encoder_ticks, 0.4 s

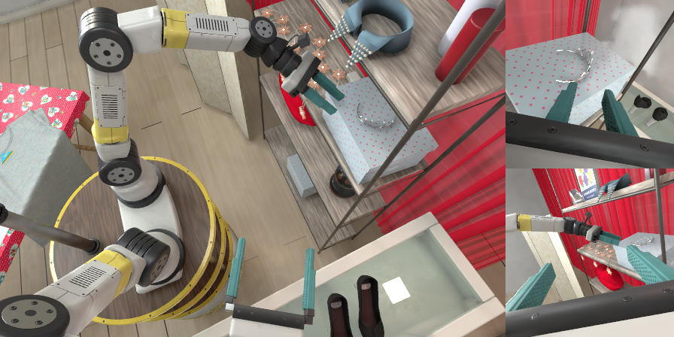R joints -41 -17 -86 104 59 98 75, 409 -318 689, 49 87 -7, 86 -50 -7, 110. L joints 0 18 3 96 61 41 88, 715 0 557, 54 -69 -49, -78 -62 0, 40. Camera 378 -401 1240, 9 41 -91, 93 -36 -8
1582,1857,1070,3232,2718,3160,2902,110,2054,2251,2082,3138,2739,2510,3047,40

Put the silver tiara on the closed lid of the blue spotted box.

1583,1858,1071,3232,2718,3159,2902,110,2101,2168,2054,3222,2715,2573,3024,40
